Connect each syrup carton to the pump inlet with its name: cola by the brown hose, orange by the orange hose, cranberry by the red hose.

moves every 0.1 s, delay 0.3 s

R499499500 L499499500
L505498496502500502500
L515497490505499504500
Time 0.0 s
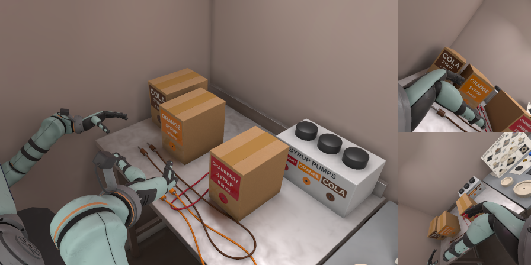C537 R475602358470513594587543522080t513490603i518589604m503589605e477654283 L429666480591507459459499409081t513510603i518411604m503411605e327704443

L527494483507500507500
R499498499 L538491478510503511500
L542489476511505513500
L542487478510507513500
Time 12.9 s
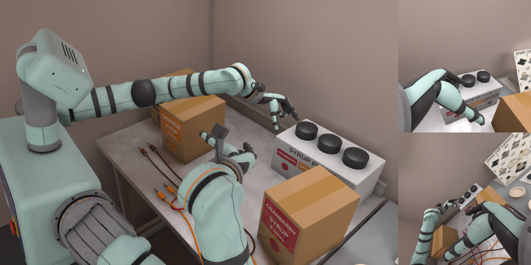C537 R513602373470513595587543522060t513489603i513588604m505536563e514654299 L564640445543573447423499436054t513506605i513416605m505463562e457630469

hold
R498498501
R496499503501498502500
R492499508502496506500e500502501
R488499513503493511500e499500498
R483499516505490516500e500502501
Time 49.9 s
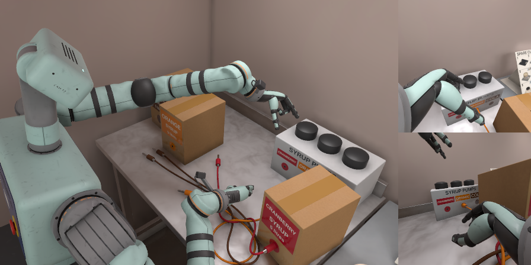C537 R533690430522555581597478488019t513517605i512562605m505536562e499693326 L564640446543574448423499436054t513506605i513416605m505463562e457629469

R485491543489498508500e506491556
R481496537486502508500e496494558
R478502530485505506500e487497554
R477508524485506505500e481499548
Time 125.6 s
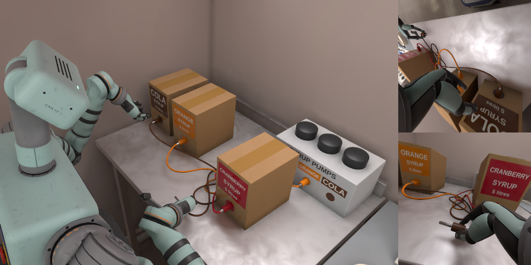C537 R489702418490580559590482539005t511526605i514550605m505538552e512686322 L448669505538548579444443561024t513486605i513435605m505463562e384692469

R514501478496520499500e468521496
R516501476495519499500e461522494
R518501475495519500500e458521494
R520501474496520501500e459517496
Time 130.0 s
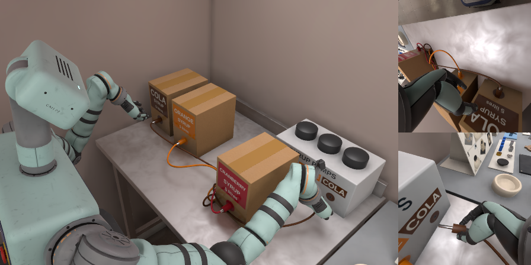C537 R590697413518575563557545431005t507526604i514549605m505538552e514675354 L448669505538548579444443561024t513486605i513435605m505463562e383692469

hold
hold
hold
hold
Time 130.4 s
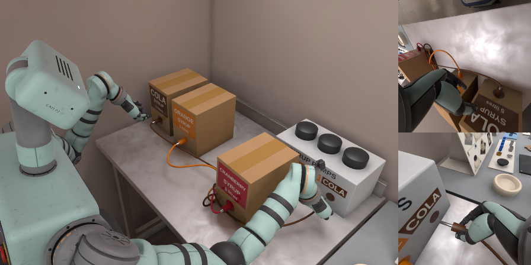C537 R590697413518575563557545431005t510526604i513550605m505538552e514675354 L448669505538548579444443561024t513486605i513435605m505463562e383692469

R502498501498500502500
R504497503497501504500
R503497503497501504500
R502497502497500503500t503525490
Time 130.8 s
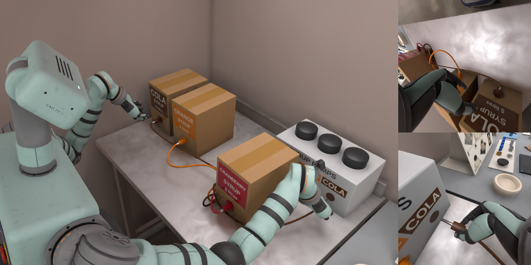C537 R590697413518575563557545431005t512526604i513550605m505538552e514675354 L448669505538548579444443561024t513486605i513435605m505463562e383692469

hold
R500498499
hold
hold
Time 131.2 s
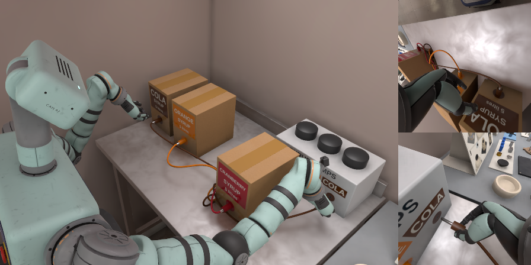C537 R592697415514579559554544428005t513526604i513550605m505538552e517669358 L448669505538548579444443561024t513486605i513435605m505463562e383692469

R500498500500500501500
R501498501500499501500
R502498501
R502498501
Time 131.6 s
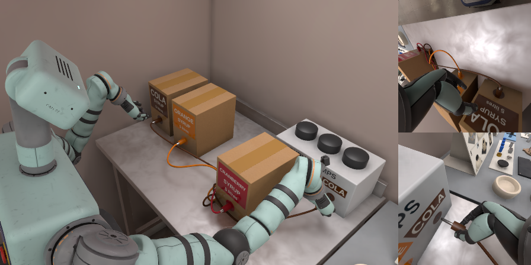C537 R592697415514579559553544428005t512526604i513550605m505538552e517668358 L448669505538548579444443561024t513486605i513435605m505463562e383692469

R502498501
R502498501
R503499501
R505499502
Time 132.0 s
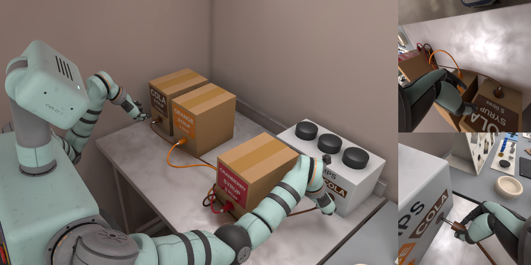C537 R593697416513580559554545428005t512526604i513550605m505538552e518666359 L448669505538548579444443561024t513486605i513435605m505463562e383692469

R505498502
R503498501
hold
hold
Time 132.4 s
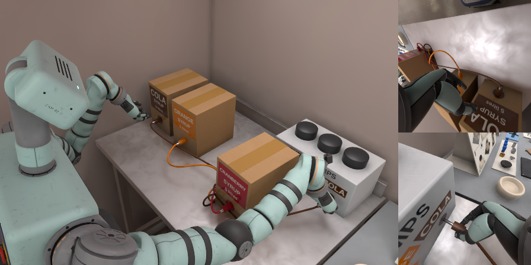C537 R594697417513580559554545428005t511526604i513550605m505538552e518663360 L448669505538548579444443561024t513486605i513435605m505463562e383692469

hold
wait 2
R501498500t504528488i505474488
R503498501t505535483i506469482
R504498502t506535482i507467481
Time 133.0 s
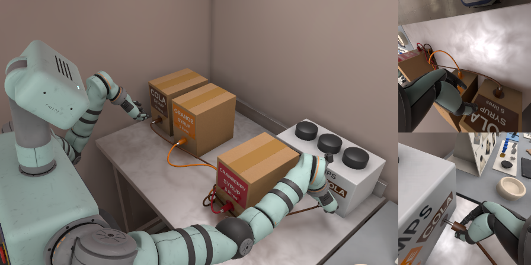C537 R595697417513580559554544428005t511526604i513550605m505538552e519662361 L448669505538548579444443561024t513486605i513435605m505463562e383692469

R504499503i507467480
R506498505t507535482
R507498506
R508499508
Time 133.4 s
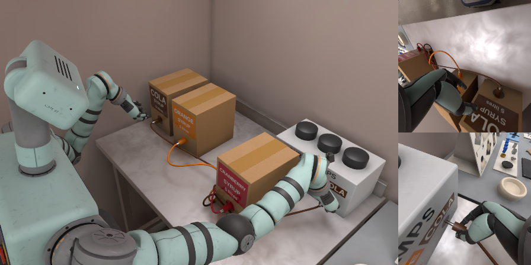C537 R596697418513580559553545428005t510527604i513550606m505538552e519660362 L448669505538548579444443561024t513486605i513435605m505463562e383692469

R507499506t509535482
R505499503
hold
hold
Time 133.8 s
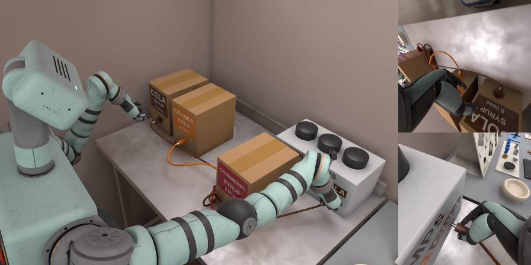C537 R598697420513580559553545428004t504527603i513550606m505538552e520651366 L447669504538548579444443561024t513486605i513435605m505463562e384692469

hold
hold
R502501503504502495500
R501502503508505490500
R500502502510506488500
